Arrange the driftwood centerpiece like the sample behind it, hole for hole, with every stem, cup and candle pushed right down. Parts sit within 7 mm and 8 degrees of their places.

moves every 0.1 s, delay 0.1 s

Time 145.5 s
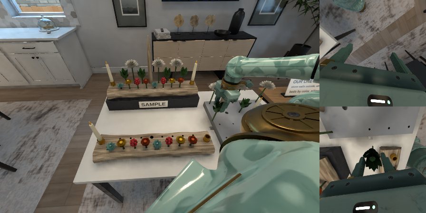C544 R569612359502600500524499403045e613532308 L376576208500600500428500431110e395539140 E457544

R444499487
R445499487
R445500487
R444500487
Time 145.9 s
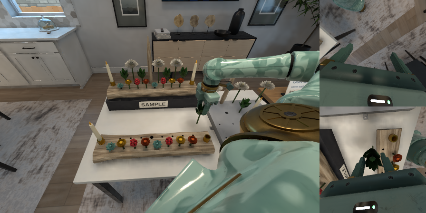C544 R549611355502600500524499403045e606536319 L376576208500600500428500431110e395539140 E457544

R444499487
R445499487
R445499487
R445499487
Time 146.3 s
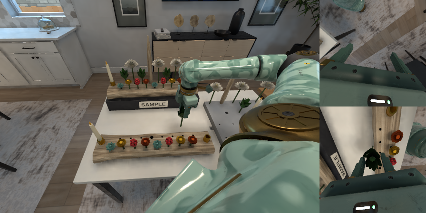C544 R523610349502600500524500403045e593544332 L376576208500600500428500431110e395539140 E457544

R445499487e455516528
R444500487
R445499487
R445499486
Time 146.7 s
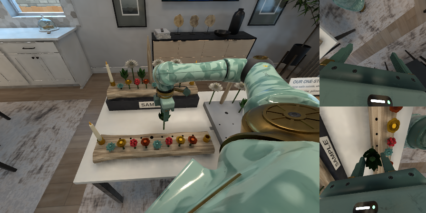C544 R502610345502600500524500403045e573552343 L376576208500600500428500431110e395539140 E457544

R445499487
R447500488
R452502489
R468507492
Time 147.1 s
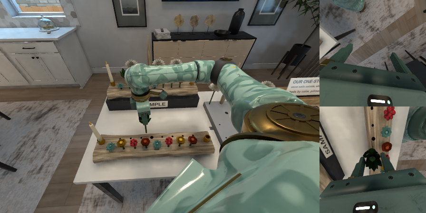C544 R480610340502600501524500403045e551555348 L376576208500600500428500431110e395539140 E457544

R484512496
R496510499
hold
hold
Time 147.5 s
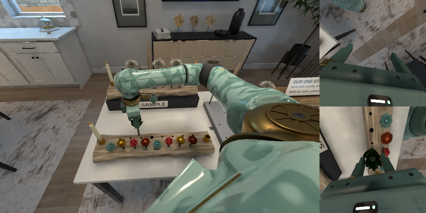C544 R476613339501600501524501403045e546557347 L376576208500600500428500431110e395539140 E457544

hold
R504506500
R507511501
R506514501
R503515501
